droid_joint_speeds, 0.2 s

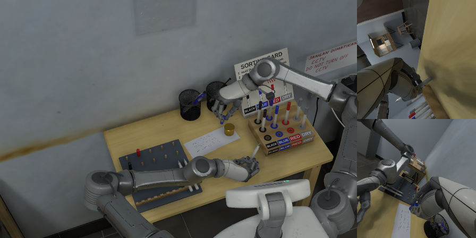R joints 74 64 -62 89 -50 61 130, 602 -125 180, -2 22 -98, 13 97 21, 1, tips 17 41 134, 26 58 135, 6 57 134, -11 46 60. L joints 75 38 -93 111 -36 1 22, 476 -175 50, 56 -77 -31, 82 54 17, 4, tips 17 -42 133, 26 -62 135, 7 -62 135, -11 -39 65. Torso joints 523. Base. Camera -451 394 1602, 60 -20 -77, -35 -94 -3

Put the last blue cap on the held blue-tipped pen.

[-0.53, 0.71, 0.35, 0.56, 0.39, -0.07, -0.22, 1.00, 0.000, 0.000, 0.000, 0.000, 0.000, 0.000, 0.000, 0.000, 0.000, 0.000, 0.000, 0.000, 0.00, 0.00, 0.00, 0.00, 0.00, 0.00, 0.00, 1.00, 0.000, 0.000, 0.000, 0.000, 0.000, 0.000, 0.000, 0.000, 0.000, 0.000, 0.000, 0.000, 0.000, 0.000, 0.000, 0.00]
